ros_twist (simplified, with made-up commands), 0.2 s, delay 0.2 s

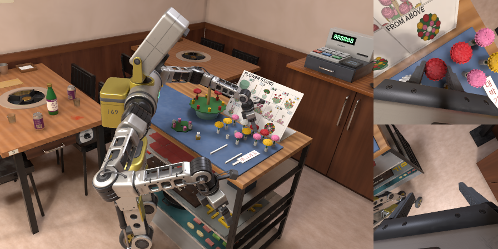R 363 -486 219, 37 21 -91, 49 -87 0, 110. L 631 335 65, 42 1 -91, 0 -100 -1, 48. Base. Camera 221 -1285 1000, 1 86 -51, 100 3 7

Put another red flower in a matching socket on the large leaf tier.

right_twist: {linear: {x: 0.000, y: 0.000, z: 0.000}, angular: {x: 0.00, y: 0.00, z: 0.00}}
right_gripper: {position: 0.110}
left_twist: {linear: {x: 0.000, y: 0.000, z: 0.075}, angular: {x: 0.00, y: 0.00, z: 0.00}}
left_gripper: {position: 0.038}
cmd_vel: {linear: {x: 0.000, y: 0.000}, angular: {z: 0.00}}
